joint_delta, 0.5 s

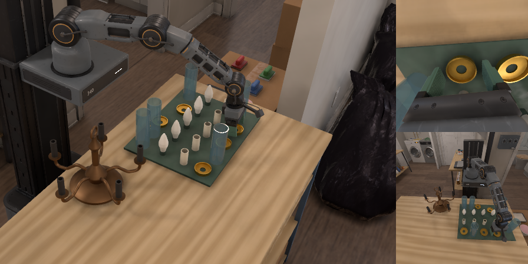R joints -18 76 47 -2 49 12, 669 198 31, 14 2 -99, 14 -99 0, 77. Torso joints 588. Base. Camera 1191 -1239 1259, -33 69 -64, 87 49 9

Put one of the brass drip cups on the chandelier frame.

R500508494500497500476 B500500500
